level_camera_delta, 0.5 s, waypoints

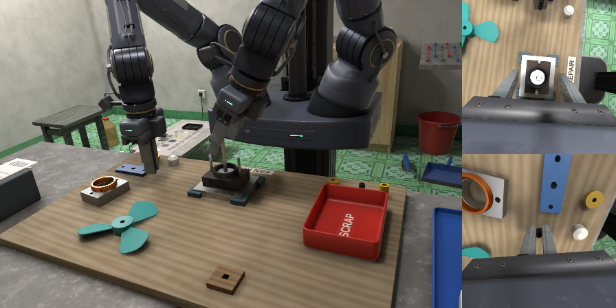R -208 338 748, 0 100 0, 28 0 96, 10. L -38 261 673, -42 88 20, 44 0 90, 69. Base. Camera 386, -4 40 92, 100 9 0

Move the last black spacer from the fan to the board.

R500504500500500500490 L500566500500501500500 B500500500
